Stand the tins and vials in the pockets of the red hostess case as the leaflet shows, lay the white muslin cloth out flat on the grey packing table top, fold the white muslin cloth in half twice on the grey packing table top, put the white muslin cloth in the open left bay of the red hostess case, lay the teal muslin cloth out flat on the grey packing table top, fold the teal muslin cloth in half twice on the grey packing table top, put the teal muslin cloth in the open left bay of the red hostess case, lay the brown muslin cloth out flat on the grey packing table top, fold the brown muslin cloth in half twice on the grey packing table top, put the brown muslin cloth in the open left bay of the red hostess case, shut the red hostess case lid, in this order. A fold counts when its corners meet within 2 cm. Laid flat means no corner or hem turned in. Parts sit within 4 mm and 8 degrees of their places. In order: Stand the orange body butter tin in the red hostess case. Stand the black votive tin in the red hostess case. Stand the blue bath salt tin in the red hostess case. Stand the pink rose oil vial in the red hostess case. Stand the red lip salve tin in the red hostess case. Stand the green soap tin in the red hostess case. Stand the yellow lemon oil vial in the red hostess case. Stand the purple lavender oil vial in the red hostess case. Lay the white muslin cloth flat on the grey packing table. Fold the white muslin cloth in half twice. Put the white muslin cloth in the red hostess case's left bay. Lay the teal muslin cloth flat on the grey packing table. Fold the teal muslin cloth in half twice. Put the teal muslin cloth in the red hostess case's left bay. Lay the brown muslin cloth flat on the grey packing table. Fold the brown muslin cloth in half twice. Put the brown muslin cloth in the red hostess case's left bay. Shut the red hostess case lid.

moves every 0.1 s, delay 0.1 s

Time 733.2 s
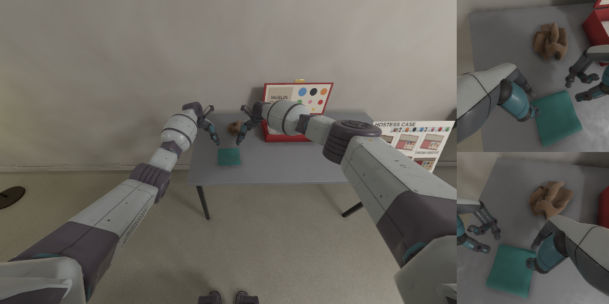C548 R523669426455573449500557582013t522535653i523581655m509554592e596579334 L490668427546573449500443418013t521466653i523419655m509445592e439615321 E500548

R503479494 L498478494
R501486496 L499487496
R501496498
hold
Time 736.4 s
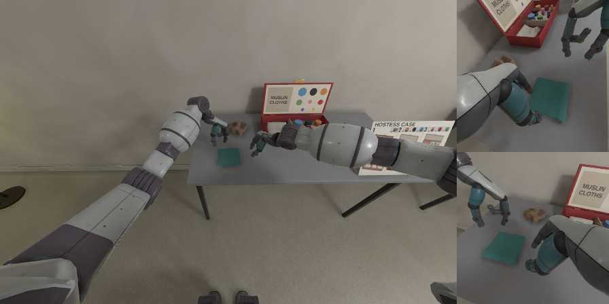C548 R540655393457590498500503600020t521530653i523586655m509555592e649571300 L495659415497594467426476437035t521480653i521404655m509445593e432618318 E500548

R507502478510500501500 L507500494505517498500
R507501479510500501500 L508500495505517498500
R507503478510500500500e513512473 L507502494505517498500
R507503479511500500500e512512473 L508502494505517498500
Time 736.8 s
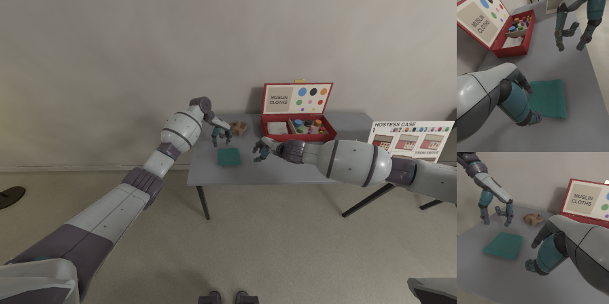C548 R543656384456589511500488599020t521530653i523586655m509555592e655577288 L498659413492597476412482457035t521480653i521404655m509445593e432618318 E500548

R507505478511500501500 L508502494505517498500
R506506478510500501500 L508503495505517497500
R507505478510500501500 L508502495505517497500
R506506478510500501500 L509503495504517497500
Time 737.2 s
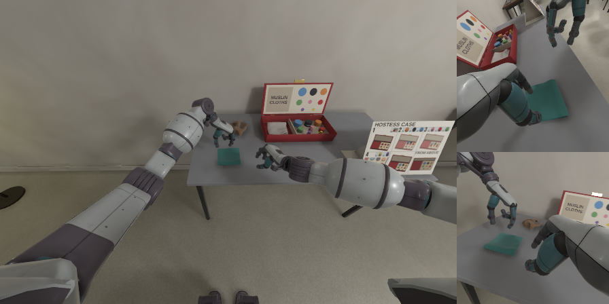C548 R546657376456587523500474597020t521530653i523586655m509555592e660582276 L501660412490598485404487477035t521480653i521404655m509445593e433618318 E500548

R506508478510500500500 L508504495504517497500
R505508478511500500500 L508504495504517497500
R506508478511500501500 L507504496503518497500
R506509477510500501500e504511474 L507505496503518497500
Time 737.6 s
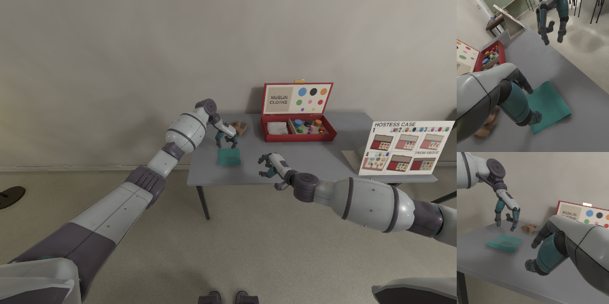C548 R549659366456582537499458591020t521530653i523586655m509555592e663588264 L505662409493600495400493505035t521480653i521404655m509445593e435617318 E500548

R506509477510500501500e503509476 L507505496502518497500
R505510477511500501500 L505506496501518497500
R505510477511500501500 L504505498501517497500
R505512477510500500500 L503507498501517498500
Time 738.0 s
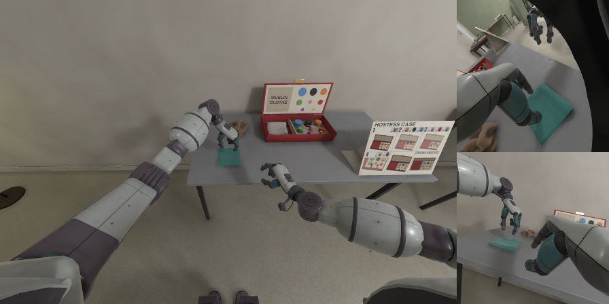C548 R551662356455575549499445583020t521530653i523586655m509555592e664593252 L507664408497600500405497532035t521480653i521404655m509445593e438615321 E500548

R505513477510500500500 L503508498500518499500
R504512478510500501500 L502509500500518499500
R504512477510500501500 L500512500500518499500
R503511480509500501500 L500514499499516500500
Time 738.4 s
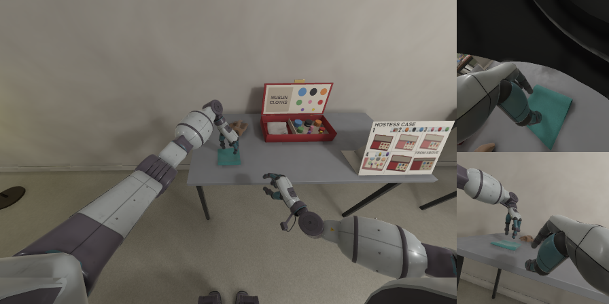C548 R553666347455567559499433574020t521530653i523586655m509555592e664596244 L508668408499600501417499556035t521480653i521404655m509445593e444610325 E500548

R502510483507500501500 L500512500499512501500
R501508488505500501500 L500510500500509501500
R500505492504500500500 L500508500500506500500
R500503496 L500504500500503500500
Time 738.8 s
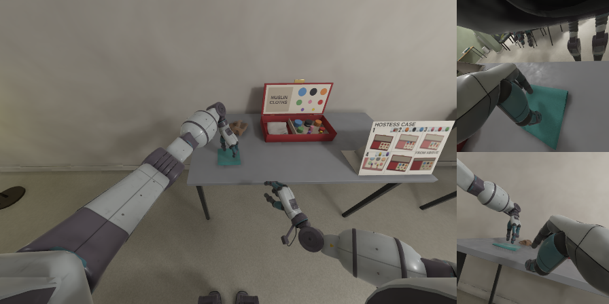C548 R553669341455561565500427568020t521530653i523586655m509555592e663599240 L508673408500600501427499568035t521480653i521404655m509445593e451605329 E500548

hold
hold
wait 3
R500500501 L500501500
R501501501
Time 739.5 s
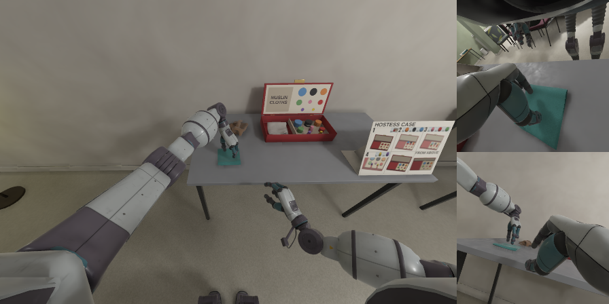C548 R554670340455560566500426567020t521530653i523586655m509555592e663600239 L508674408500600501429499570035t521480653i521404655m509445593e452604329 E500548

R501501501
hold
hold
L500504503499500499500
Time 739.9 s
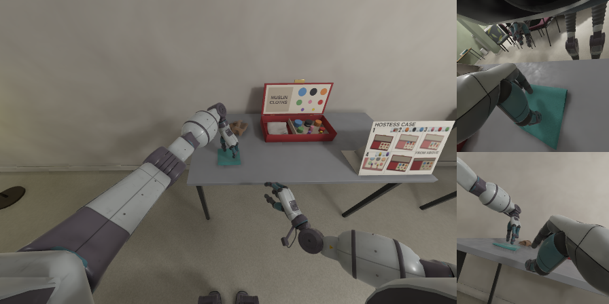C548 R554670340455560566500426567020t521530653i523586655m509555592e663600239 L508674407499600501429499570035t521480653i521404655m509445593e452604329 E500548

L500508505
L501509505499500499500
R500500500 L500509503
L500508502
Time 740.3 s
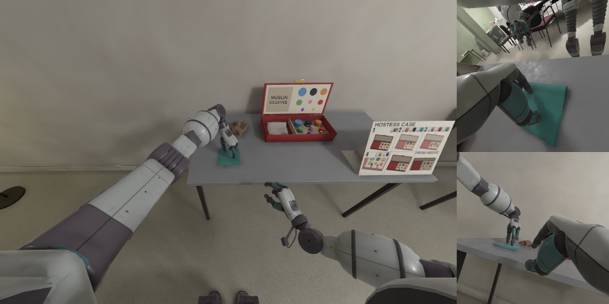C548 R554670340455560566500426567020t521530653i523586655m509555592e663600239 L508677409501600499429502570035t521480653i521404655m509445593e456601331 E500548

L500507501
L500505500
L500503500
hold
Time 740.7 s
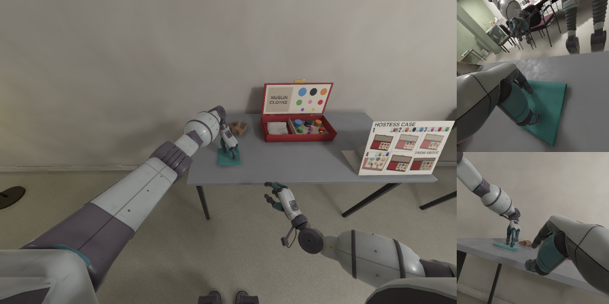C548 R554670340455560566500426567020t521530653i523586655m509555592e663600239 L508679410501600499429501570035t521480653i521404655m509445593e458600331 E500548

hold
hold
L500503499500497500500
L500503498500494500500t501501500
L499503497499491499500
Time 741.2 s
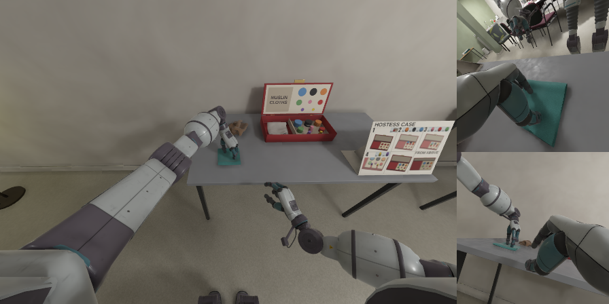C548 R554670340455560566500426567020t521530653i523586655m509555592e663600239 L508679410500600500427500568035t521480653i521404655m509445593e457601331 E500548

L499503496499489499500
L499503495499486500500
L499503494499484500500e474523484
L499503494500483499500e474523482
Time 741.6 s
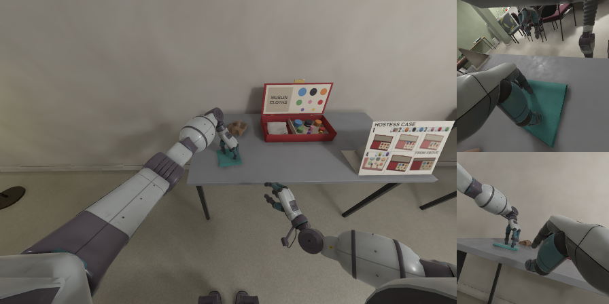C548 R554670340455560566500426567020t521530653i523586655m509555592e663600239 L509680408500600499416500554036t520481653i521404655m509445593e450608326 E500548

L499503494500482499500
L499502494499482499500t503499500i500499500
L499503493499483499500
L499503494500483499500
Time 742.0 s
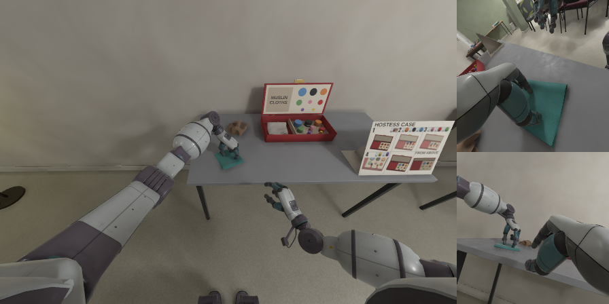C548 R554670340455560566500426567020t521530653i523586655m509555592e663600239 L509680406500600500406500535036t521481653i521404655m509445593e441617319 E500548

L500503494500482499500
L499503494500482499500
L499503493500483499500
L499503493500483499500
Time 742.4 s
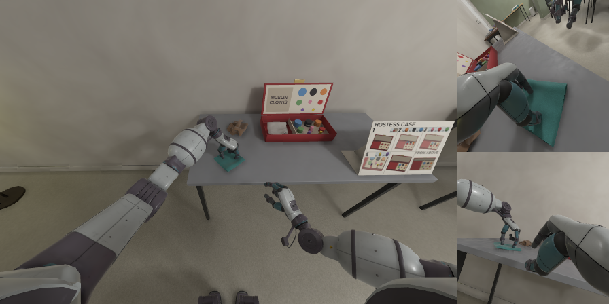C548 R554670340455560566500426567020t521530653i523586655m509555592e663600239 L509680404501600500400501510035t522480653i521404655m509445593e434625311 E500548

L499503494500482499500
L499503494500482499500t501500501
L499503493500483499500
L499504493500483500500
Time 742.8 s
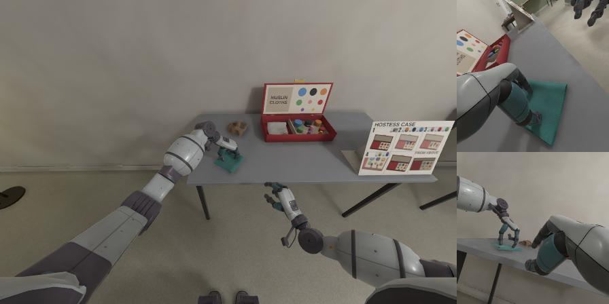C548 R554670340455560566500426567020t521530653i523586655m509555592e663600239 L508679401501600501402501481035t521480653i521403655m509445593e430632303 E500548

L500504493500482500500
L500504493500482499500t502501500
L499504493500483499500
L499504494500483499500t503502500
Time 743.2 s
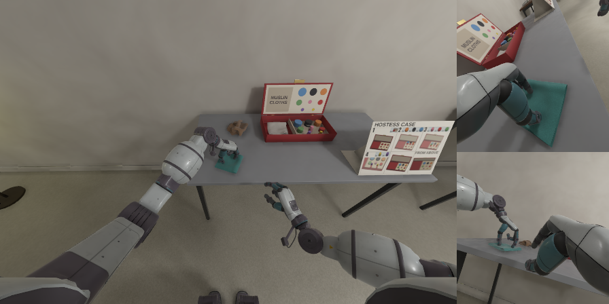C548 R554670340455560566500426567020t521530653i523586655m509555592e663600239 L508679399501600501410501457034t521479653i521403655m509445593e427637295 E500548

L500504494500482499500i500501500
L500504493500482500500
L500504492500483500500
L499505493500483500500
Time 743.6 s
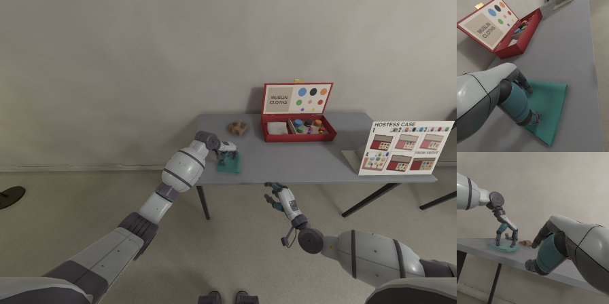C548 R554670340455560566500426567020t521530653i523586655m509555592e663600239 L508679396501600501423501436035t521480653i521404655m509445593e428642288 E500548

L499505493500482500500
L499505493501482500500
L500505492501482500500
L500505492500483500500e505509485
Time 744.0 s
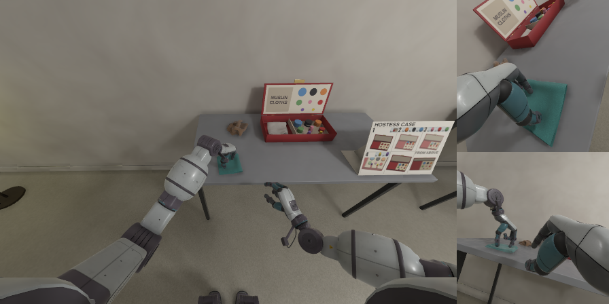C548 R554670340455560566500426567020t521530653i523586655m509555592e663600239 L508679394501600501442501419035t521480653i521404655m509445593e431647281 E500548

L500505493500483500500e498505490
L498505494500482501500e501505490
L499505493500482500500e502505490
L500505493500485500500t502502501e499503493
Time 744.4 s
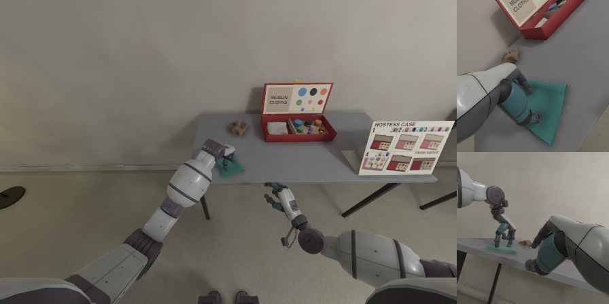C548 R554670340455560566500426567020t521530653i523586655m509555592e663600239 L508679391501600501464501407035t522480653i521404655m509445593e433650276 E500548

L499505494500487501500e500502495
L500505495500490501500e501502496
L500505496500493500500t501503500e499501497
L500505498500496500500e497500498
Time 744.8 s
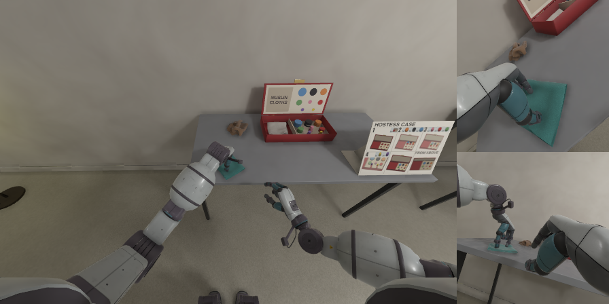C548 R554670340455560566500426567020t521530653i523586655m509555592e663600239 L508679390500600501479501402035t522480654i521404655m509445593e433650275 E500548

hold
hold
L499504497500497500500
L499503495500494500500
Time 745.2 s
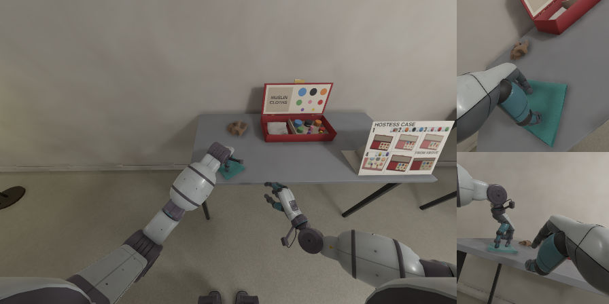C548 R554670340455560566500426567020t521530653i523586655m509555592e663600239 L507679389500600501483501401036t521481653i521404655m509445593e433650275 E500548

L500503493500491500500e500502496
L500503492500489500500t501501500e495499500
L499503491500486500500i499501500e500501497
L499503490500484500500e503502497
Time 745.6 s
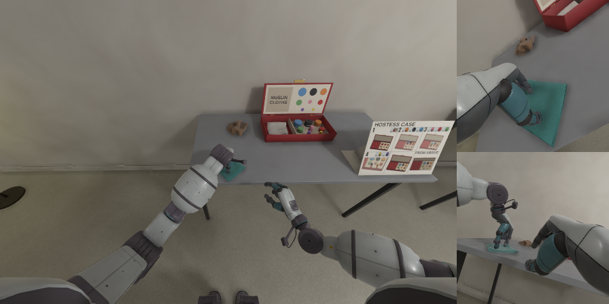C548 R554670340455560566500426567020t521530653i523586655m509555592e663600239 L507679387500600501497501400036t522481653i521404655m509445593e433650275 E500548

L500503489500484501500e501500500
L500503489500484501500e499498504
L500503489500483501500e500498505
L500503489500483500500e508502500
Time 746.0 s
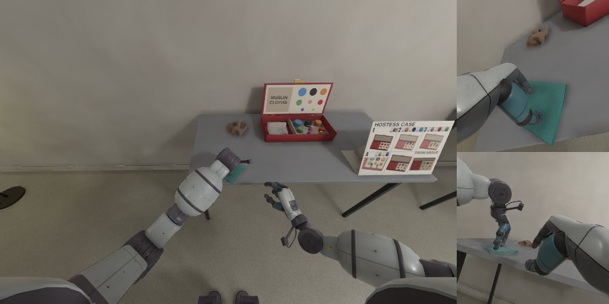C548 R554670340455560566500426567020t521530653i523586655m509555592e663600239 L507679383500600502520502402035t522480653i521404655m509445593e433650275 E500548

L500503489500483500500e515505495
L500503488499484501500
L501503488499484501500
L501503489500483501500i500500499
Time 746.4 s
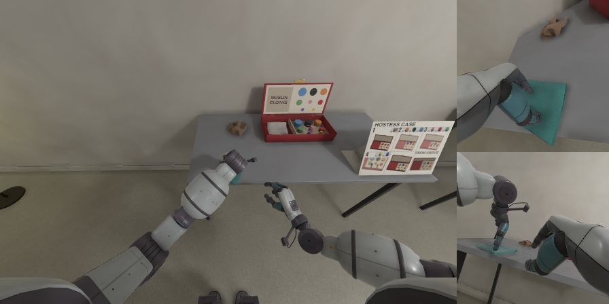C548 R554670340455560566500426567020t521530653i523586655m509555592e663600239 L507679379500600501541501409035t522480653i521404655m509445593e438652274 E500548

L500503489500483501500t500502500
L500504489500484501500
L501504490499486501500
L500503491499488501500t500502500i500500501
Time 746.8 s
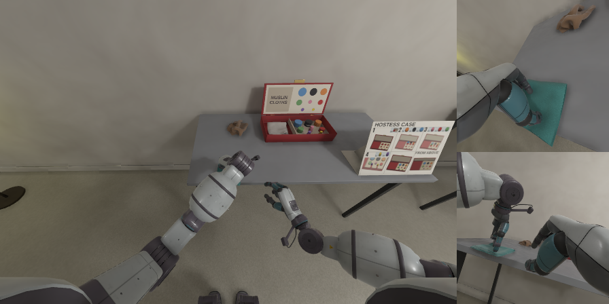C548 R554670340455560566500426567020t521530653i523586655m509555592e663600239 L507679374500600502561501421035t522480653i521404654m509445593e447654271 E500548

L500503493500490501500
L500503495500493501500
L500503497500496501500t499501500
hold
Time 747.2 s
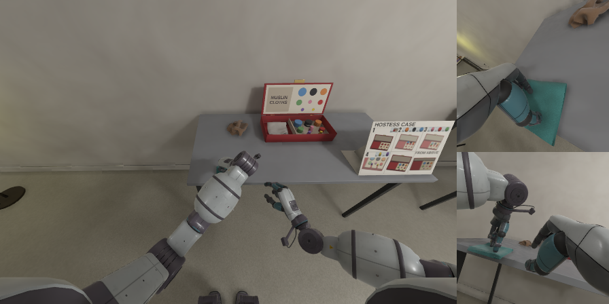C548 R554670340455560566500426567020t521530653i523586655m509555592e663600239 L507679372499600501572501431036t522481653i521404655m509445593e452654269 E500548

hold
L500503499499501500500
L500503500499503500500
L500503500500504500500
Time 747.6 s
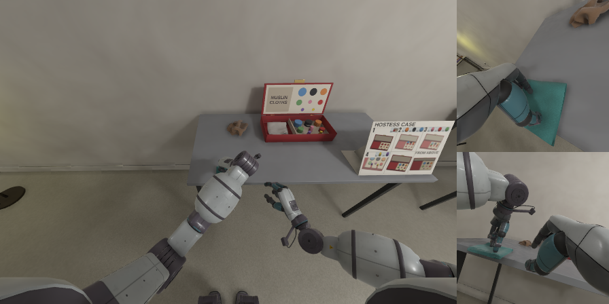C548 R554670340455560566500426567020t521530653i523586655m509555592e663600239 L507679372499600501572501431036t521481653i521404655m509445593e452654269 E500548

L500503500500504500500e492499501
hold
hold
Lt499500501
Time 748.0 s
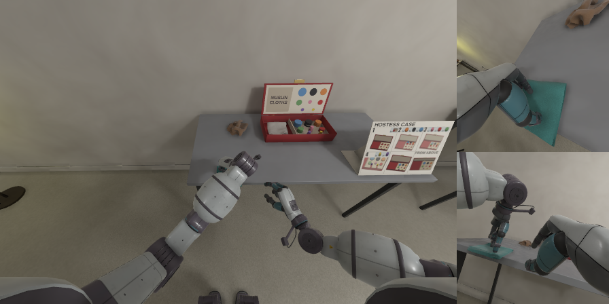C548 R554670340455560566500426567020t521530653i523586655m509555592e663600239 L507679372499600501569501428036t521481653i521404655m509445593e450654270 E500548

Lt500499501
L500502500
L499496500501501500500
L499489500502502500500
L499483498504505500500
L499481497505507500500t500500499
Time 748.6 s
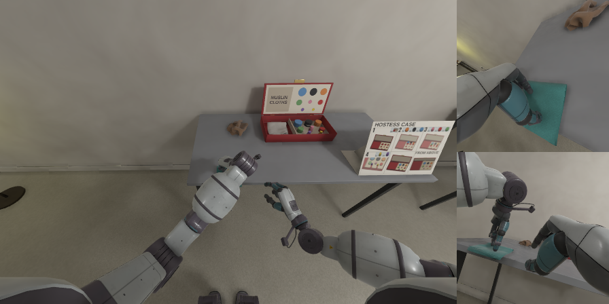C548 R554670340455560566500426567020t521530653i523586655m509555592e663600239 L507677372499600502568502427035t521480654i521404655m509445593e449654270 E500548

L499489497503505501500
L500496498
L500500500500500500500
hold
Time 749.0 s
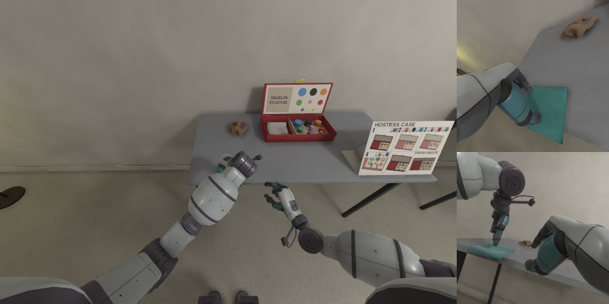C548 R554670341455560566500426567020t521530653i523586655m509555592e663600239 L507671371499600507563506422035t521480653i521404655m509445593e446654270 E500548

L500501500
hold
hold
L500501500
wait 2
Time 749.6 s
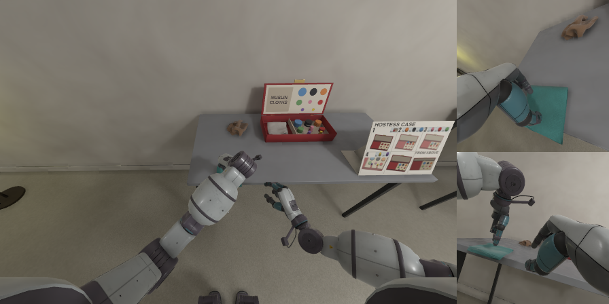C548 R554670340455560566500426567020t521530653i523586655m509555592e663600239 L506671371499600507563506423035t521480653i521404655m509445593e446654269 E500548

hold
L497497493506505500500t500497500i500504500
L494494487511510500500t500493500i500505500e465504481
L491494482514512500500t500490500i501505500e457503476
L491494482514512500500t500496500i501505500e456501474
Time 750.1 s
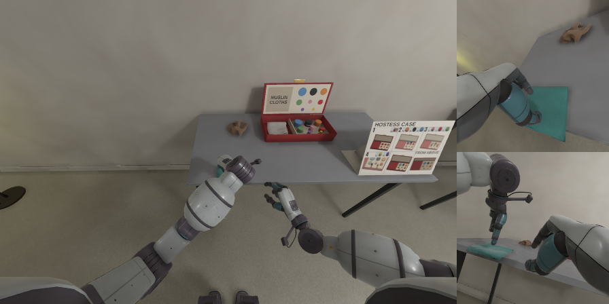C548 R554670340455560566500426567020t521530653i523586655m509555592e663600239 L506671369499599512559510420033t521479653i521406655m509445592e439655265 E500548

L491497482514512499500t500497500i501505500e456498472
L491498483514512499500t500501500i500501500e455496472
R496501501 L491498484514512499500t500497499i500504499m500500499e455493473
R491501502501499500500e496506506 L491498485514512498500t500501500i500502500m500500501e455490475
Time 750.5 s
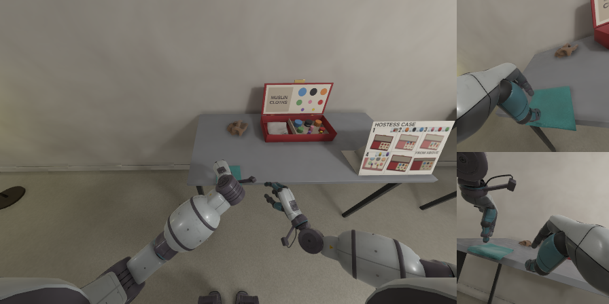C548 R554670340455560566500426567020t521530653i523586655m509555592e663600239 L502668363503595532545527415023t521472653i523412655m509445592e420654254 E500548

R485502503502499501500e492511507 L492499486514512498500i500501500e455487477
R481504504502499501500 L492502488513513498500t500497500i500503500m500500499
R476505505503500501500 L492503490512513498500t500500501i500501500m499500500
R474506507503500500500 L492505490512513498500t500499500i500501500m499500500
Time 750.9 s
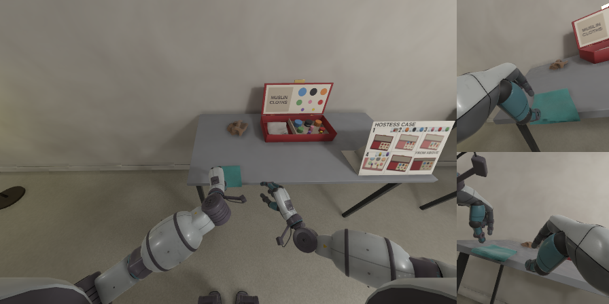C548 R548671342453558567500424565020t521530653i523586655m509555592e660604241 L499667357513585551528546416022t521472653i523414655m509445593e402649245 E500548

R472507506503500500500 L492508490513514497500t500499500i500499500m500500501
R472506507503500500500 L492509491513514497500t500499500
R473508506502500500500 L491512492513514497500
R473508507502500500500e480521510 L492513493513513497500e479487483
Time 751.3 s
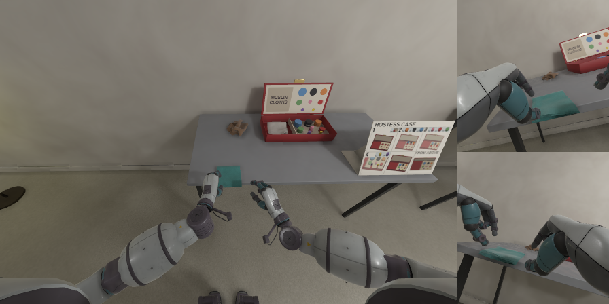C548 R536674345453554570500421561020t521530653i523586655m509555592e652615244 L496669353527574561513560421020t521470653i523414655m508446593e387642237 E500548

R474510508503500500500 L492515495514512497500e487492484
R476510510503500500500 L493517496515511497500e494496486
R482512511502500500500 L495520499513508498500
R488510511503500500500 L497519503511506498500
